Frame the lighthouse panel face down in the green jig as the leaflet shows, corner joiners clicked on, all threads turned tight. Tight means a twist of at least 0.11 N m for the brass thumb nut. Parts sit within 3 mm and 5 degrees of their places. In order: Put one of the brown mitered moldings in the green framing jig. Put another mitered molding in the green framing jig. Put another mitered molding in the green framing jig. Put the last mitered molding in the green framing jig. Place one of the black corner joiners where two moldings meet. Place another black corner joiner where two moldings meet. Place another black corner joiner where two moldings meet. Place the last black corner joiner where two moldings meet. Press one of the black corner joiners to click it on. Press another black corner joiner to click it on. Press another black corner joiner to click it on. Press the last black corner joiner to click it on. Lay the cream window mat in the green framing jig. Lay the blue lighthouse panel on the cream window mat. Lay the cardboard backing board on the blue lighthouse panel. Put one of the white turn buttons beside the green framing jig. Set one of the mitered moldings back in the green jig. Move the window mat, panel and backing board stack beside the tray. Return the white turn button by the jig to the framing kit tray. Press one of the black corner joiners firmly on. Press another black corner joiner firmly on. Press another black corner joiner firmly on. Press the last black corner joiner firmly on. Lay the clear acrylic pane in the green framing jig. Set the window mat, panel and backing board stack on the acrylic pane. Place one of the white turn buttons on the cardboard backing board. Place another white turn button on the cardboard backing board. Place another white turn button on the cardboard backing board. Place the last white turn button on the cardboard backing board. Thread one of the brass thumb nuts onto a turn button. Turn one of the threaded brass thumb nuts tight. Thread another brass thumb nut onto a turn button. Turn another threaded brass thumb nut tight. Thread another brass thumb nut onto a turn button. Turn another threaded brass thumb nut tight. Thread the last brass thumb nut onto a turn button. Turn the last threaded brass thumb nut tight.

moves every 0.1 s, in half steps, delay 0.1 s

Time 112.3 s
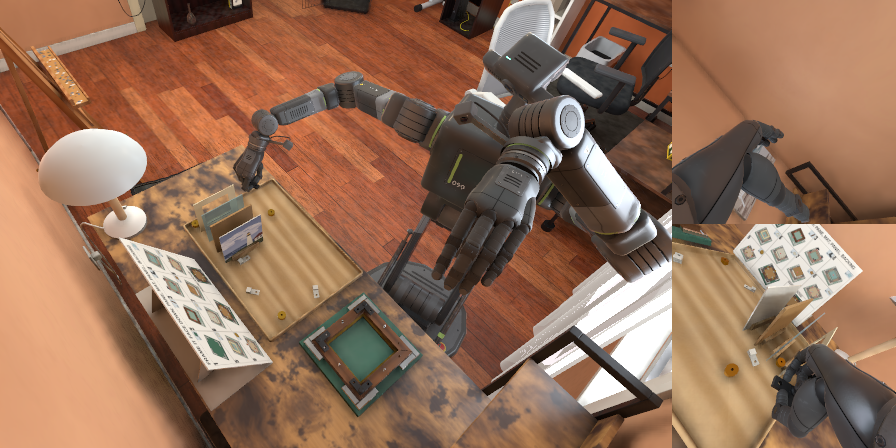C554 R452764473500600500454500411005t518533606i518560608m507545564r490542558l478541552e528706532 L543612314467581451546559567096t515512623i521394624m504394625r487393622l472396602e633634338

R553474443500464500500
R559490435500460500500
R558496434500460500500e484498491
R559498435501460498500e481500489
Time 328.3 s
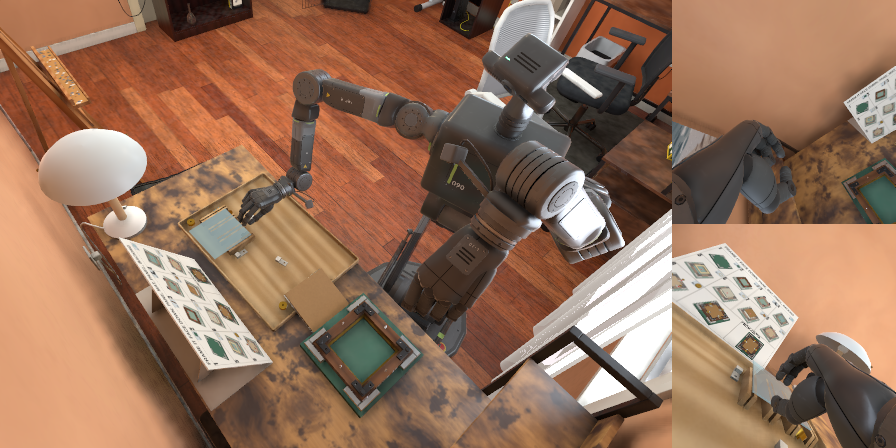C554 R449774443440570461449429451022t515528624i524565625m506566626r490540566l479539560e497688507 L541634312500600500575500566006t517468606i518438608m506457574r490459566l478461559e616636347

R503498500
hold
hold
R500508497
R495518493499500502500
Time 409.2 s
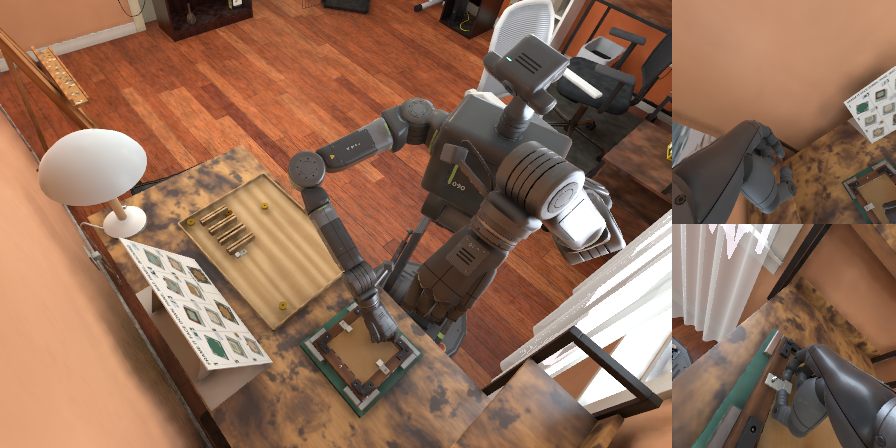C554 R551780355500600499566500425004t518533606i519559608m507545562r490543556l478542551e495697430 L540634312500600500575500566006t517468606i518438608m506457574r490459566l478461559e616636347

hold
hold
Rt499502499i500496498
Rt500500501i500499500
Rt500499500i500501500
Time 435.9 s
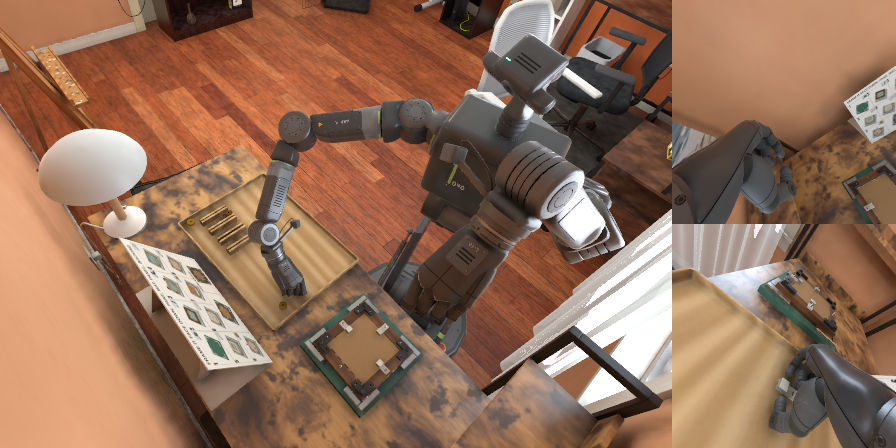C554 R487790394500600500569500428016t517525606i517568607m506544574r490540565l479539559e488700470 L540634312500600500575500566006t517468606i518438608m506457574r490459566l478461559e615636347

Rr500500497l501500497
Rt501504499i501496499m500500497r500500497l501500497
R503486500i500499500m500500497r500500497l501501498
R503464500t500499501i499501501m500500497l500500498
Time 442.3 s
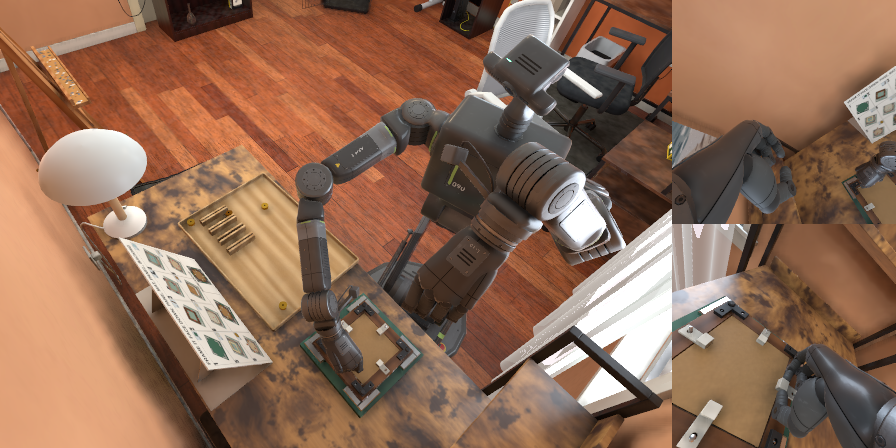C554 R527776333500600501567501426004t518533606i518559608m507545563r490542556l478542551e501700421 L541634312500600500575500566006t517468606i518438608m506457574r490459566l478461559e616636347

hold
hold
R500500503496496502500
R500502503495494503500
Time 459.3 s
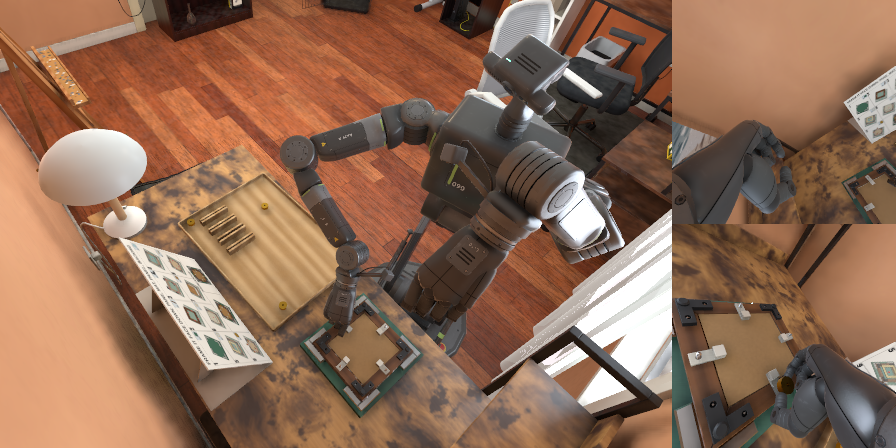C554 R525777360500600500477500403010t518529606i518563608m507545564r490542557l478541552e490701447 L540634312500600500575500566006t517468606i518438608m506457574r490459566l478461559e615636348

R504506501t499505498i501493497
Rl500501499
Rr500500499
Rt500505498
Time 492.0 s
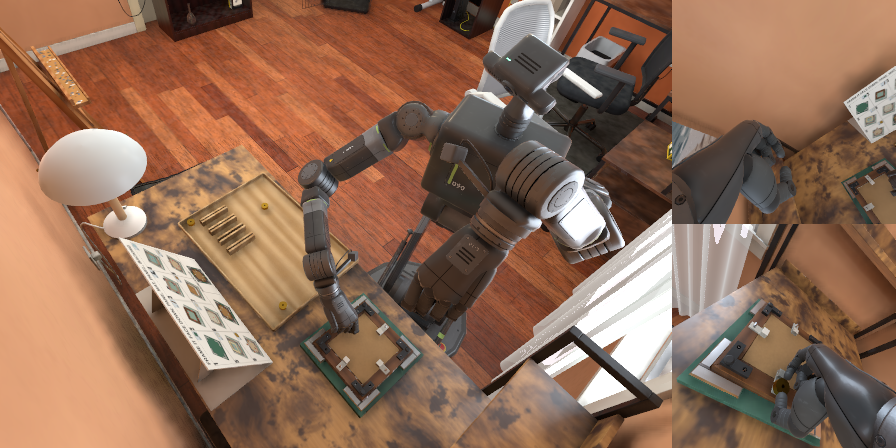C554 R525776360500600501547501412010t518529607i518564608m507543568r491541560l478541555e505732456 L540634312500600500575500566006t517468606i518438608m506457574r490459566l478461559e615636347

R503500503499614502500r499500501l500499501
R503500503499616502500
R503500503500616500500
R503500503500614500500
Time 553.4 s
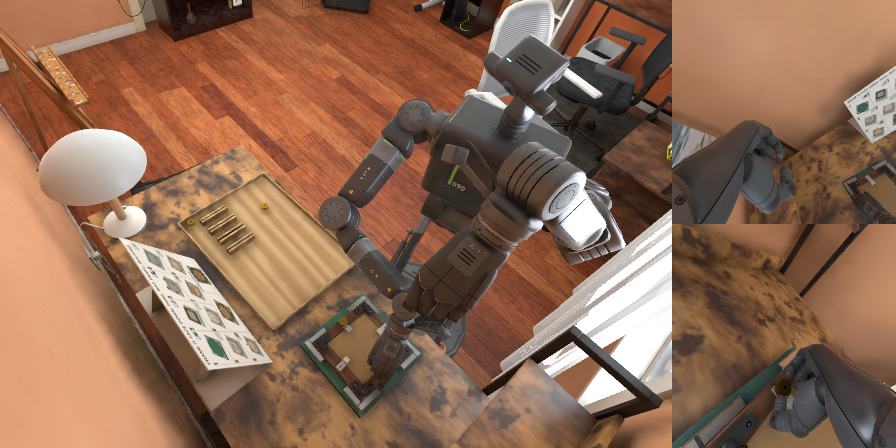C554 R553776328500600501465500406016t517525606i517569608m507543574r490540565l478539559e517724417 L541634312500600500575500566006t517468606i518438608m506457574r490459566l478461559e615636347

R501496498498402499500
R501496498498414499500
R500498500498420499500e490460484
R501496498498424499500
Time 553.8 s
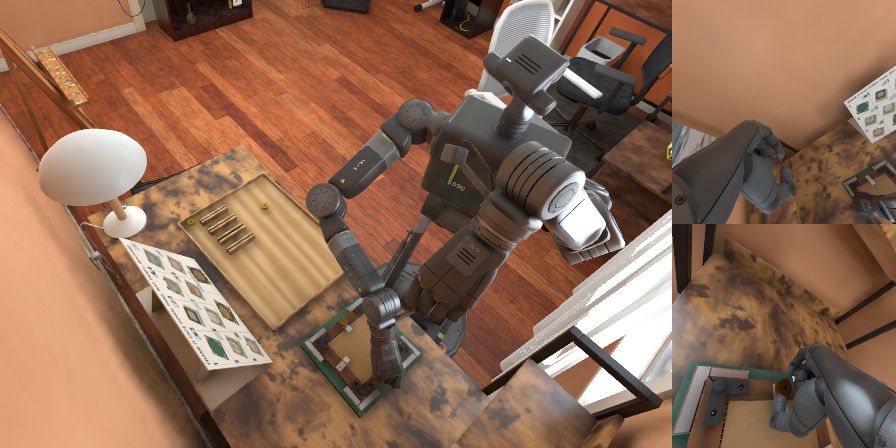C554 R553777328499600501539501408016t517525606i517569608m507543574r490540566l479539560e509713418 L541634312500600500575500566006t517468606i518438608m506457574r490459566l478461559e615636347

R500494497498426499500
R503498500500422500500t501504500i501495500
R503498500500414500500t501505500
R507498501498410499500t500504500i500495500
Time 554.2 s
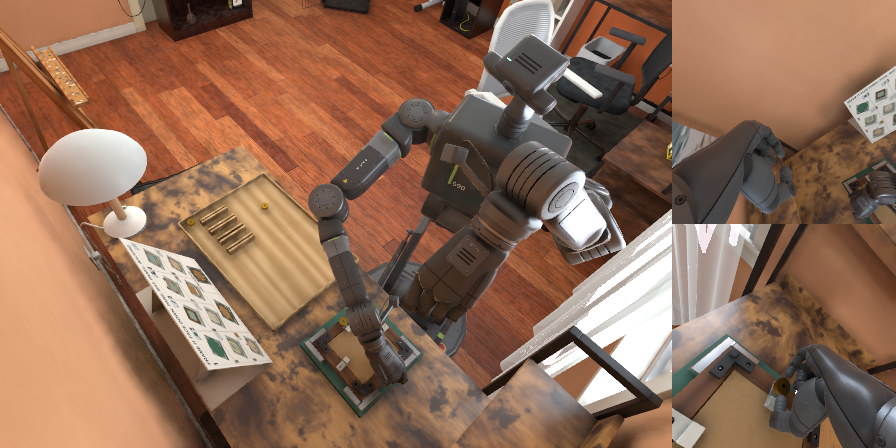C554 R553776328499600501580501440013t517527606i517566608m507543574r490540566l479539560e514713411 L541634312500600500575500566006t517468606i518438608m506457574r490459566l478461559e616636347

R507496501498436499500t500502500i500500499
R504496501t499500499i500497498r500500499
R502498501500494500500t500505497i502493496m500500497r500500497l500500498
Rt500509496i502490496
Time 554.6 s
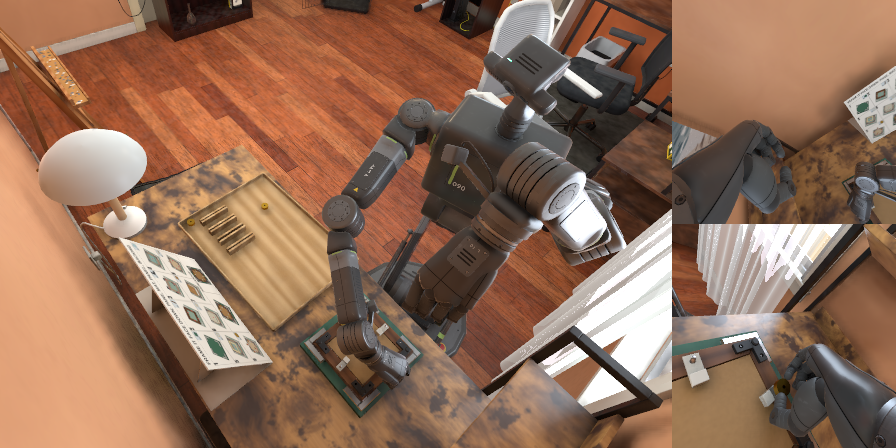C554 R554776328500600500596500472011t518528607i518564607m507543574r490540566l479539560e521712406 L541634312500600500575500566006t517468606i518438608m506457574r490459566l478461559e616636347

Rm500500497r500500497l501500497
Rt500511496i501489496m500500497r500500497
R502500501500516503500m500500497r500500497l501501498
R499500502500552503500m500500497r500500497l500500498e457500537
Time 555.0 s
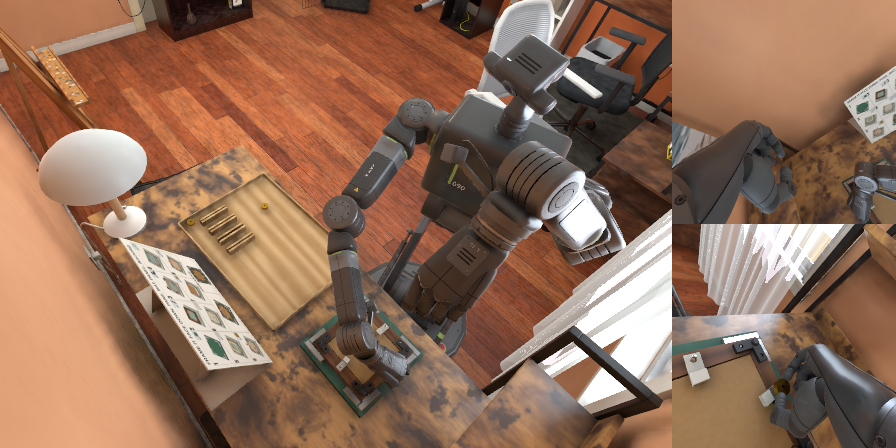C554 R554776328501600500596500472010t517528607i518563607m507543569r490540562l479540556e520712406 L541634312500600500575500566006t517468606i518438608m506457574r490459566l478461559e616636347

R499500502500580500500t501511495m500500497r500500497l500500498
R499500502498586499500
R499500502498580499500m500500497r500501498l500501498
R500500503500576500500
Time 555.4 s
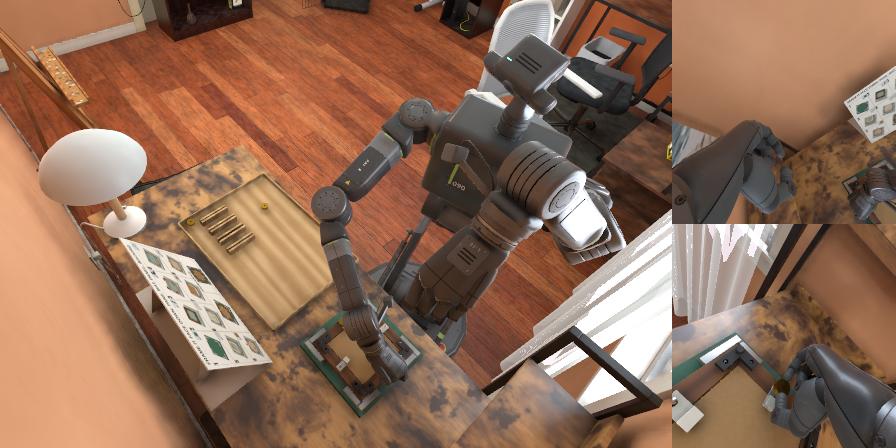C554 R553776328499600500571501429009t517529607i518563608m507543566r490540559l479540554e510711415 L541634312500600500575500566006t517468606i518438608m506457574r490459566l478461559e616636347

R500500503500574500500e486504519
R502500504500574500500m500501499r500501499l500501498
R502500504500578500500
R502500504500588500500
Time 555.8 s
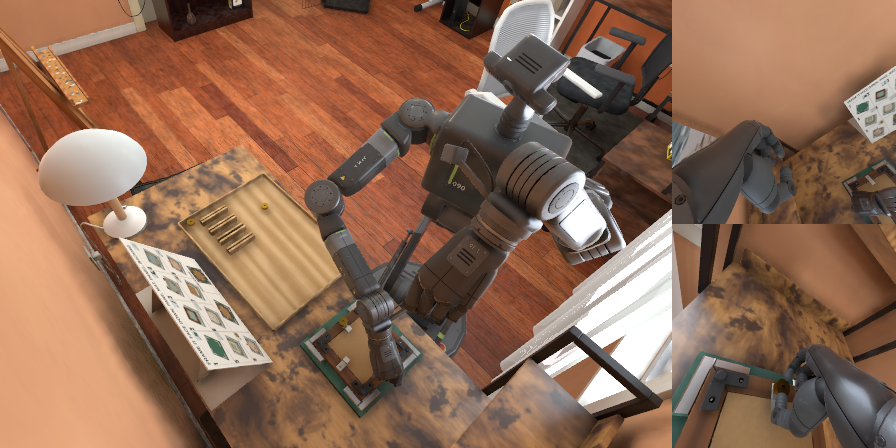C554 R553776328500600501527501404010t517529607i518563608m507544564r490541557l478541551e509714418 L541634312500600500575500566006t517468606i518438608m506457574r490459566l478461559e616636347

R503500503500600500500m500501499r499501499
R503500503500608500500e555546474
R503500503500614500500
R503502503499616502500
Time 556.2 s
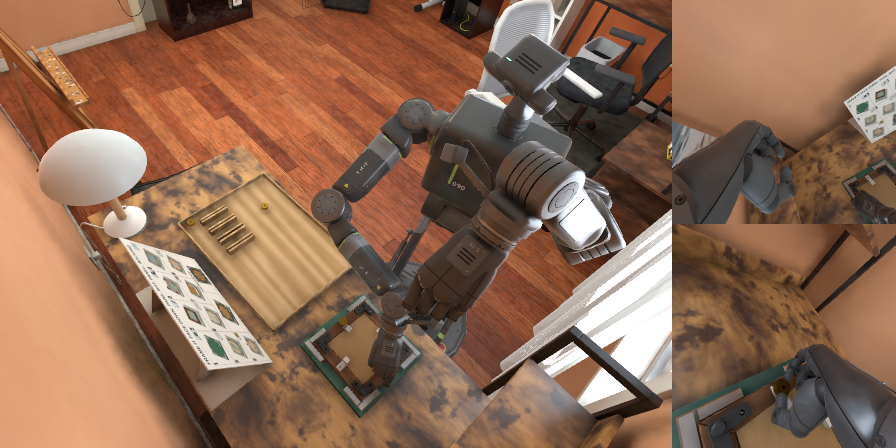C554 R553776328501600500460501409010t516529607i518563608m507545563r490542556l478542551e518723415 L541634312500600500575500566006t517468606i518438608m506457574r490459566l478461559e615636347

R503502503502614501500t503509496i502491496r500501499e593524445
R503502503502578501500t501504498i501496498r500501500
R503502500502538501500t500499500i500501500r500499500
Rr500499500
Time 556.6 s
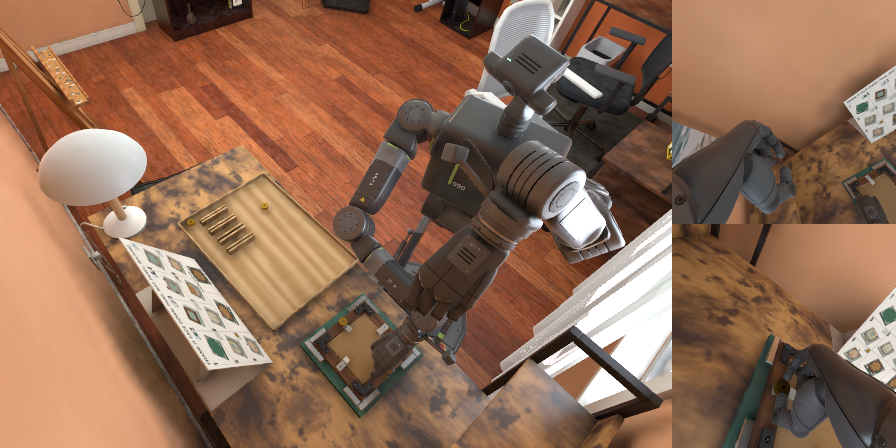C554 R553776329501600499414500449010t516529607i518563608m507545563r490543556l478542551e530726408 L541634312500600500575500566006t517468606i518438608m506457574r490459566l478461559e615636348

Rt500497500i499502500
Rt500497500i499502500
Rt500496500i500504500
Rt500498500m500499502r500500502l500499501
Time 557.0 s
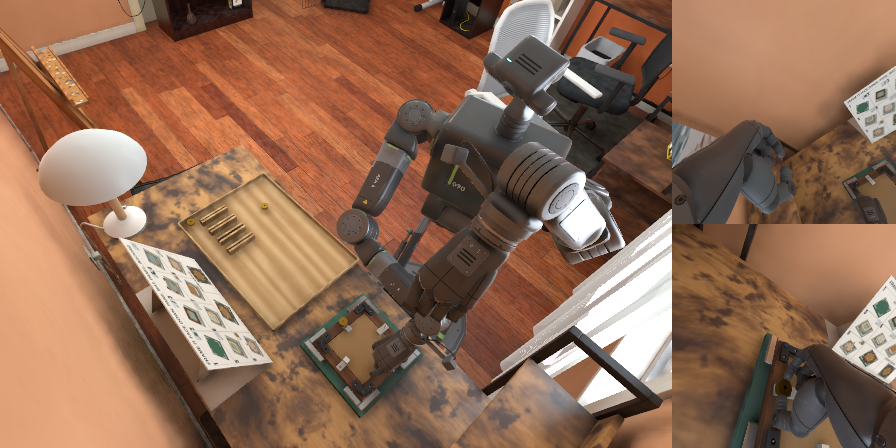C554 R553776328500600500412500452015t516525607i517566607m507545563r490542556l478542551e531726407 L541634312500600500575500566006t517468606i518438608m506457574r490459566l478461559e615636348

R500496503502496501500m500499506r500501504l500499503
R500496503500464500500t501501499r500499504l501498504
R499498502500422500500m500500506r500499503l500500504
R497498500499394502500m500500506r500498504l500499502e415474548
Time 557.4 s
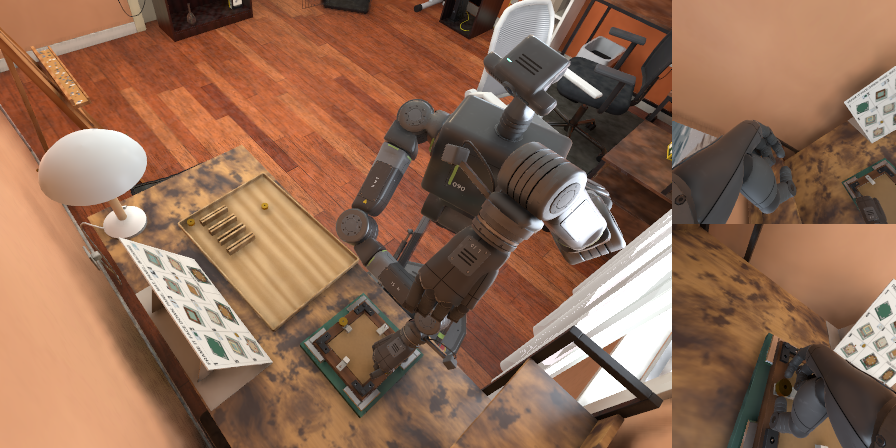C554 R553776328500600500421500439017t517524606i518568607m507544568r490541560l478540554e526725410 L541634312500600500575500566006t517468606i518438608m506457574r490459566l478461559e615636348

R497496500499388502500l500500502
R500496500498388499500r500499503
R503498500500388497500m500500501r500500502l501500502e439454527
R503496500498400499500e452440506
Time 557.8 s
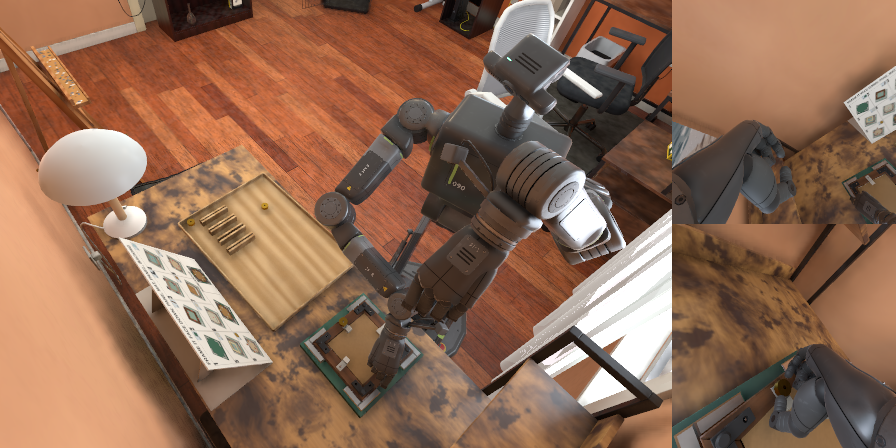C554 R553777328499600501485501401016t517525606i518568607m507544573r490539564l478540557e512718418 L541634312500600500575500566006t517468606i518438608m506457574r490459566l478461559e616636347

R500494500498414499500r500501501l500500502
R498494499498424499500r500501501l500500502
R498496499498426499500
R500496497498428499500
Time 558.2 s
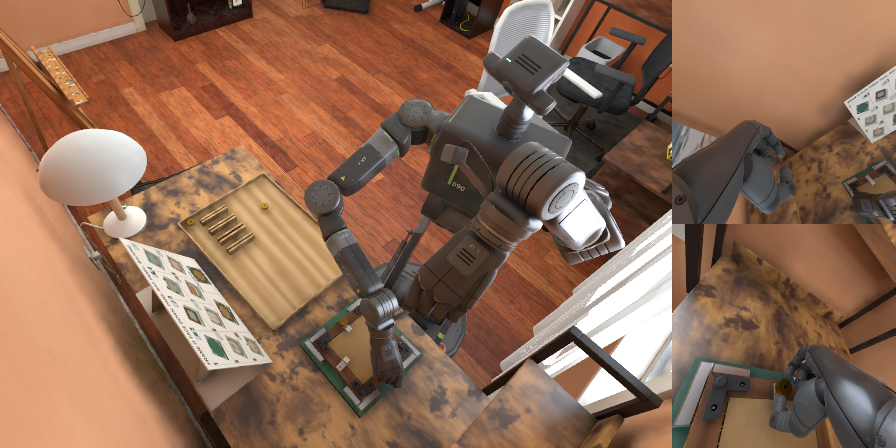C554 R553777328499600501543501410016t517525606i518568607m507544574r490540566l478540559e508709416 L541634312500600500575500566006t517468606i518438608m506457574r490459566l478461559e615636348

R501496498498430499500
R503498500500424500500t500505500i500495500
R503498500500416500500
R506498500500414500500i500495500
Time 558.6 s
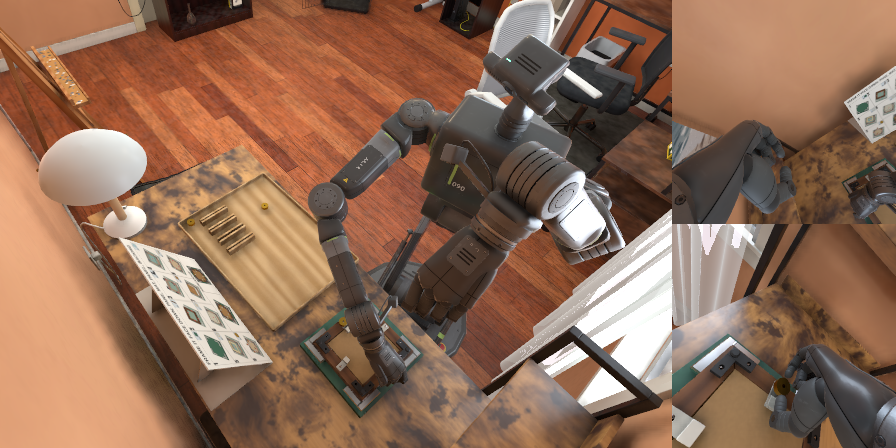C554 R553776328499600501581501442012t517527606i517566608m507544574r490540566l478540560e514711410 L541634312500600500575500566006t517468606i518438608m506457574r490459566l478461559e615636347

R506498502498440499500t500501500i500501500
Rt500501499i500496498r500500499l501500499
R502498501t500506497i501493496m500500497r500500497l501500498
Rt501509496i502490495l501500497
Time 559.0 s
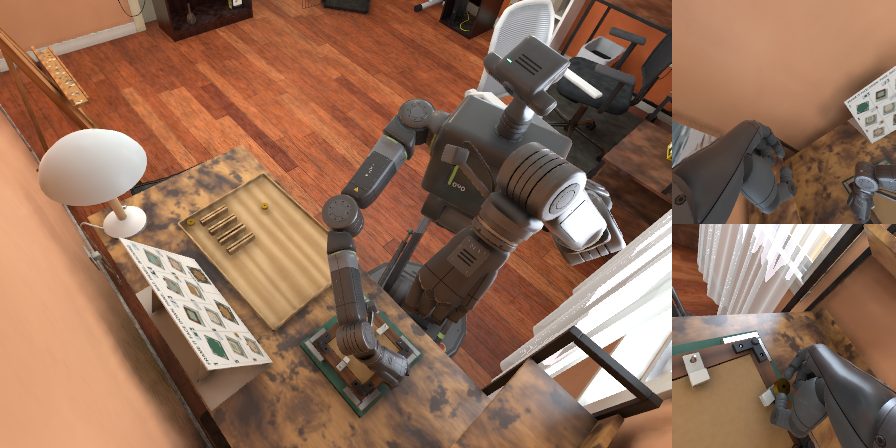C554 R554776328500600500596500472011t517528606i518565608m507544574r490541566l478540559e520711405 L541634312500600500575500566006t517468606i518438608m506457574r490459566l478461559e615636347

Ri502491496m500500497r500500497
R502498501499520502500t501511496i502489496m500500497r500500497l500500498
R499498502500554500500m500500497r500500497l500500498e454496537
R499498502500580500500m500500497r500500497l500501498
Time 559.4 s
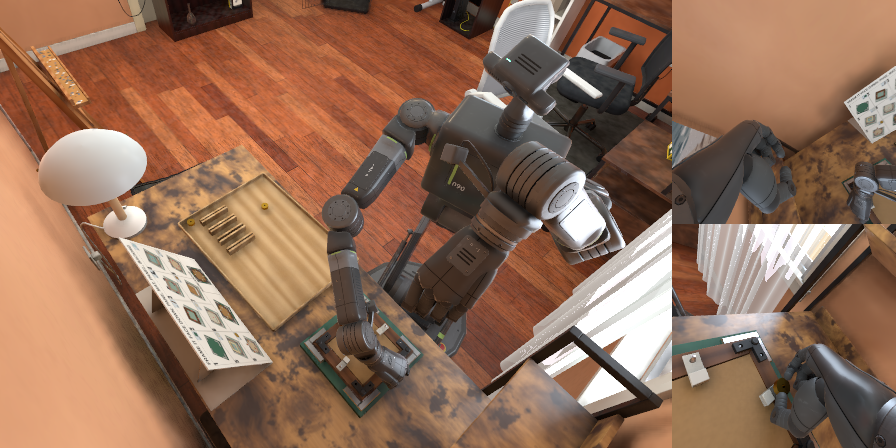C554 R553776327500600500593500464010t518529606i518563607m507544569r490540561l479540556e516711408 L541634312500600500575500566006t517468606i518438608m506457574r490459566l478461559e615636347

R499498502500582500500m500500497r500501497l501501498
R500498503500576500500
R502498504498570499500m500500497r500501498l500501498e475490523
R503500503500570497500
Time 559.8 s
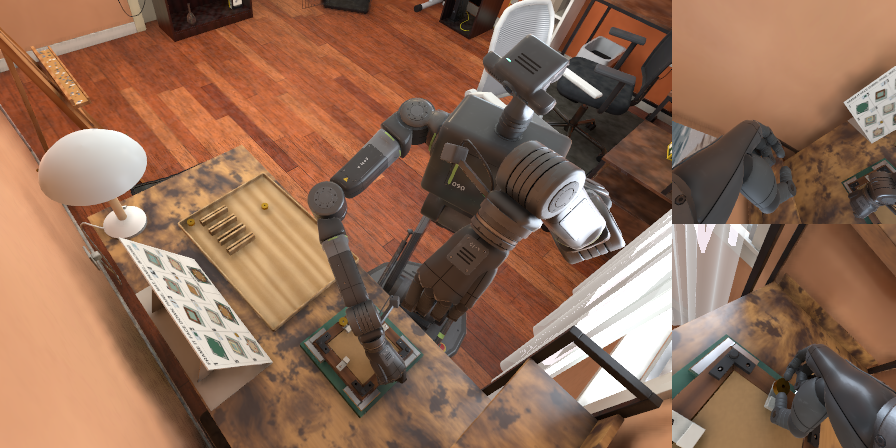C554 R553776328499600500561501421010t517529607i518563608m507544566r490541558l479541553e508708415 L541634312500600500575500566006t517468606i518438608m506457574r490459566l478461559e615636347

R503500503500570497500
R503500503501572498500m500501498r500501498l500500499
R503500503502582501500
R503500503502596501500
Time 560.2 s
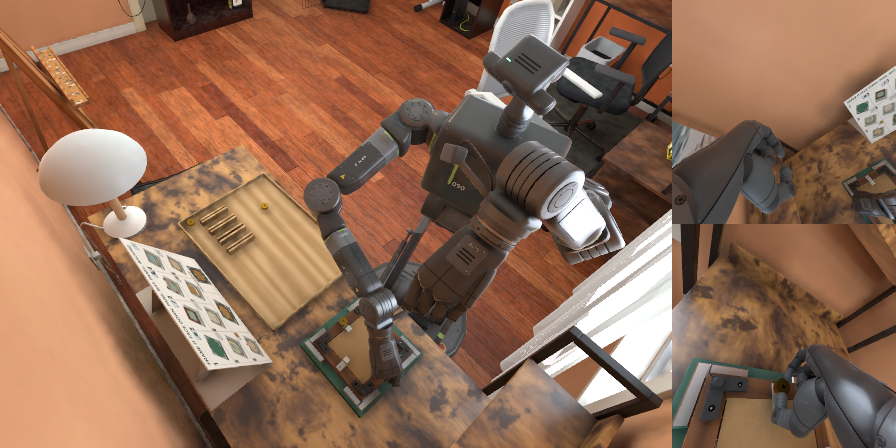C554 R553776328500600500524500403010t517529607i518563608m507544563r490542557l478541552e507709417 L540634312500600500575500566006t517468606i518438608m506457574r490459566l478461559e615636347

R503500503500606500500
R503500503500612500500e566546464
R504500501500616500500
R504500501502618501500e592528443
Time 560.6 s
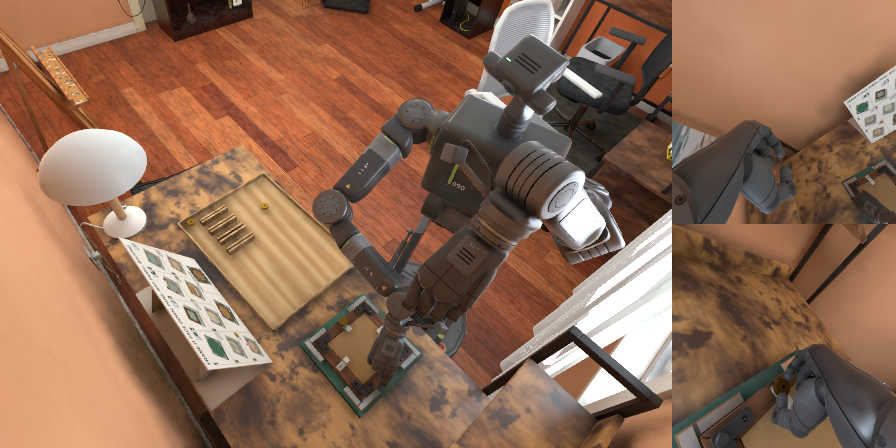C554 R553776328501600500457500410010t516529607i518563608m507545562r490542556l478541551e516719414 L541634312500600500575500566006t517468606i518438608m506457574r490459566l478461559e615636347

R503500503502594501500t501505498i501494498
R502498501503550503500t501500500i500499500
R502498501504494501500t500499500i500501500
R500498500503438500500t500498500i500502500
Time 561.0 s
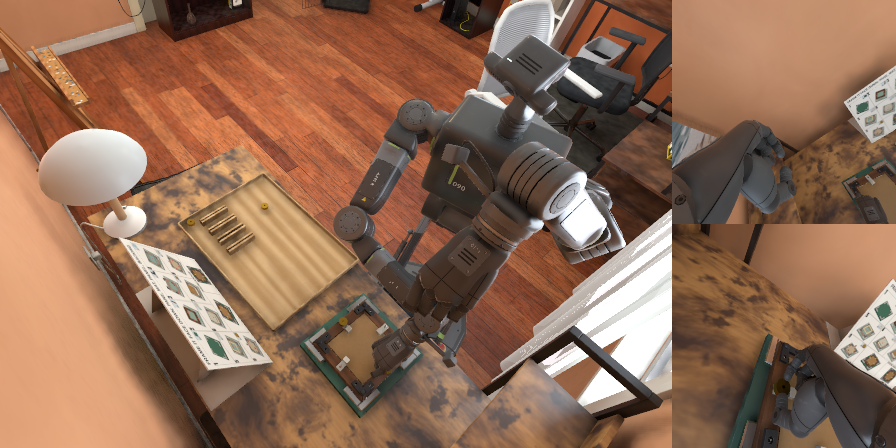C554 R553776329500600499413499451010t516529607i518564608m507545562r490542556l478541551e529723406 L541634312500600500575500566006t517468606i518438608m506457574r490459566l478461559e615636348

R499498502502402501500t500497500i500502499e421476545
R497498503500388500500t500496501i500503500
R499498502500386500500t500496500i499504500m500500501r500500501
R500498503500388500500t500499499m500499505r500498503l500499504e440454532
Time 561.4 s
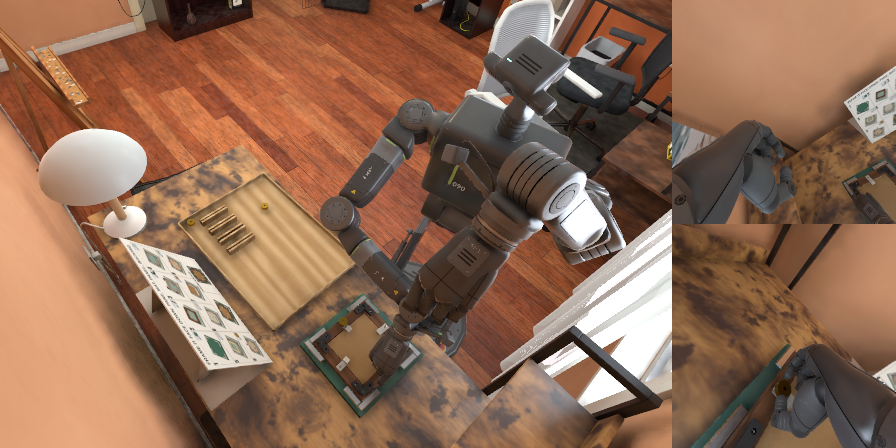C554 R553776328500600500461500408016t516525608i518567608m507545562r490542556l478541551e514717415 L541634312500600500575500566006t517468606i518438608m506457574r490459566l478461559e615636347

R502498501500398500500t501501499m500498507r500498506l500499503e453440512
R500496500498412499500m500498507r500499504l501498505
R500496497498424499500m500500506l501499504
R498496499500430500500m500501504r500500502l500499504
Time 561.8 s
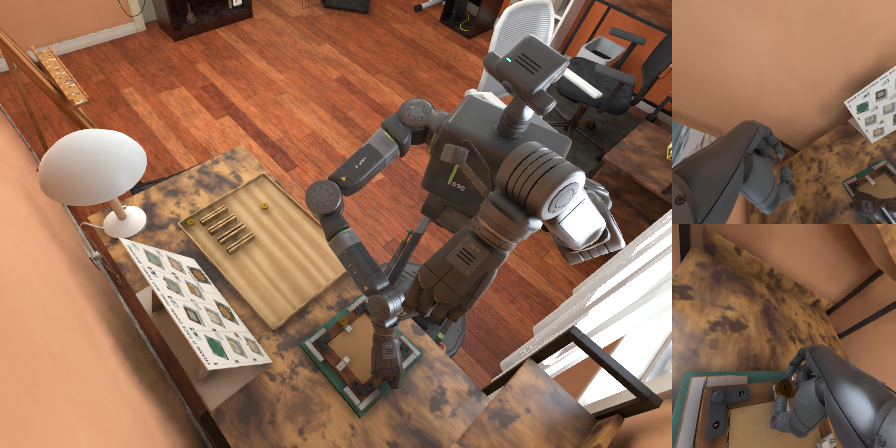C554 R553776328499600500527500404016t517525607i517569608m507543570r491540561l479539556e507707416 L541634312500600500575500566006t517468606i518438608m506457574r490459566l478461559e615636348

R498496499500434500500l500500502
R500496500500434500500m500500502r500500502l500500502
R501496498500434500500t500501500i500498500r500500503
R504498498500424500500t501505500i501495500
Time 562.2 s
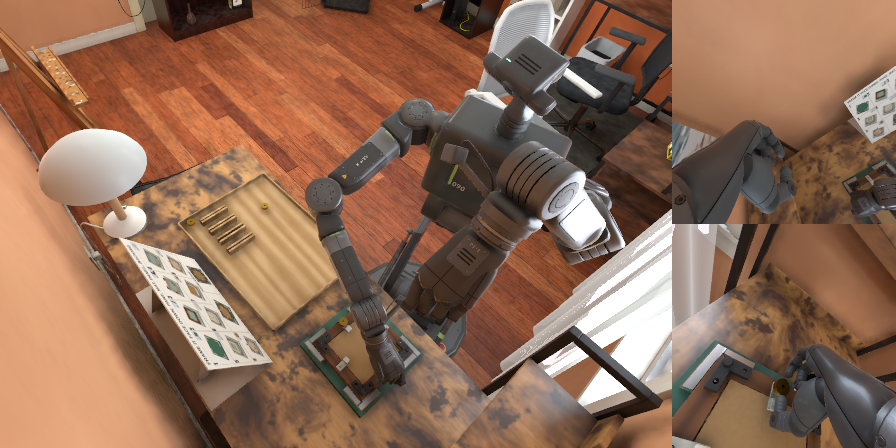C554 R553776328499600500567501426016t517525607i517569608m507543574r491540564l478539559e509707413 L541634312500600500575500566006t517468606i518438608m506457574r490459566l478461559e615636348

R503498500500414500500i501495500e562530456
R506500502498420499500i501495500
R506500502498450499500i500495500
R503502503t499500499i500497499m500500499
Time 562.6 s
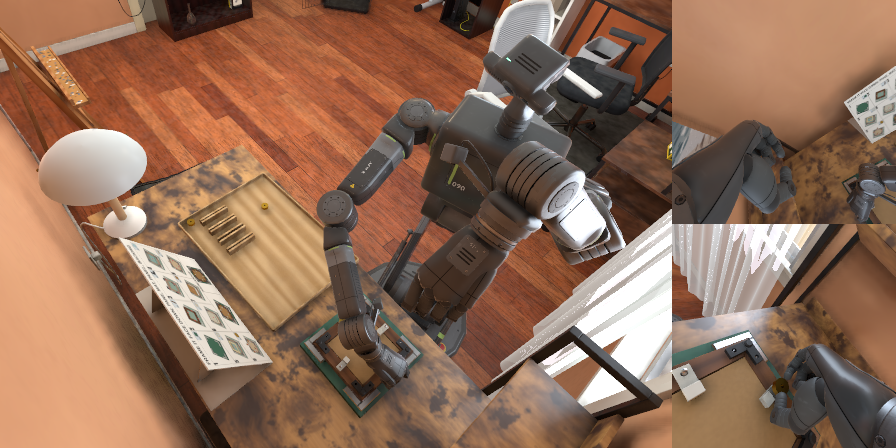C554 R553776327500600500594500465010t518529607i518564608m507543574r491540566l479539560e518711407 L541634312500600500575500566006t517468606i518438608m506457574r490459566l478461559e616636347

Rt499502498i500497498m500500497r499500498l500500498
Rt500505498i501496498
Rm500500497r500500497l501500497
Ri501494498r500501498
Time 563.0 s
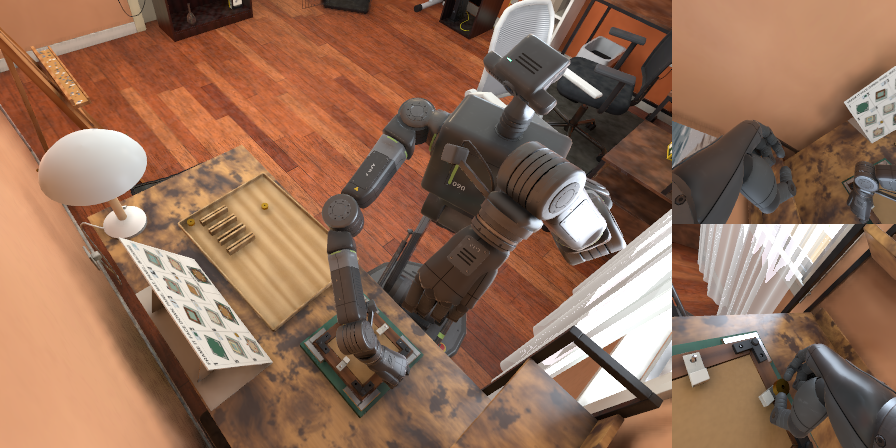C554 R554776328501600500596499473010t518528606i518563608m507543572r490540564l478539558e520711405 L541634312500600500575500566006t517468606i518438608m506457574r490459566l478461559e616636347

R502502501502502501500t500505498m500500497r500501498l501501498
R502502501502528501500i501493497r500501498l500501498
R500502503502562501500t500506498i501492497m500501498r500501498
R499502502499582502500e440494551
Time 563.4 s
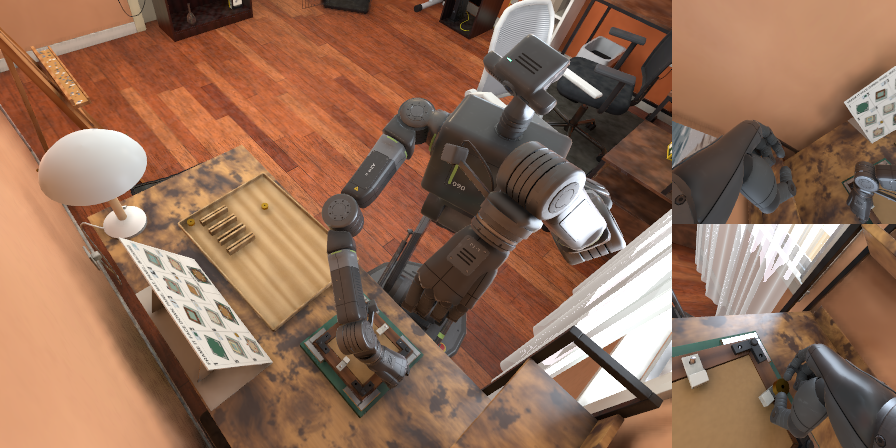C554 R553776328500600501592500462009t518529606i518563608m507543569r490541561l479540555e516711409 L541634312500600500575500566006t517468606i518438608m506457574r490459566l478461559e616636347

R499502502499582502500t500508497i501491496m500501498r500501498l500500498
R500502503498576499500
R500502503498572499500e476494524
R502502504498572499500
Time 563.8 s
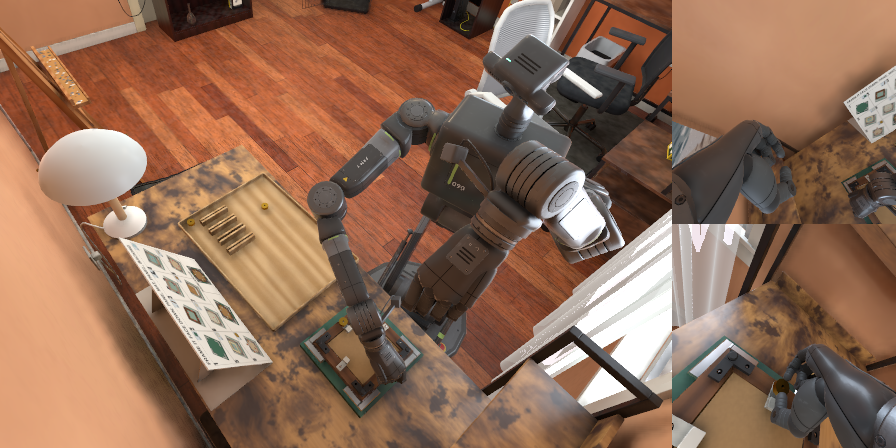C554 R553776328500600501559501419010t517529607i518563608m507545566r490542559l478540553e508708415 L541634312500600500575500566006t517468606i518438608m506457574r490459566l478461559e615636348

R503502503500572500500
R503502503500572500500
R505502504500584500500
R503502503497600500500
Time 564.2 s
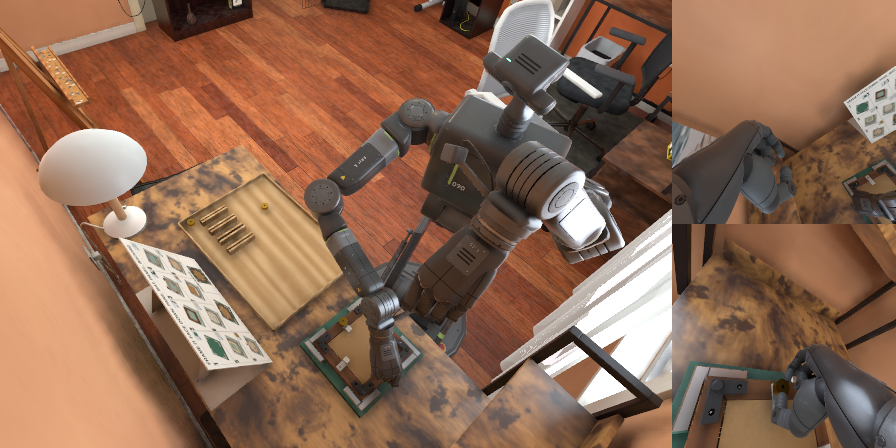C554 R553776328500600501513501401010t517529607i518563608m507545566r490542559l478540553e509713417 L541634312500600500575500566006t517468606i518438608m506457574r490459566l478461559e615636348

R503502503497610500500
R503502503499614502500e570542463
R504502501500614500500
R504502501499612502500t501507497i501492497m500500499r500500499
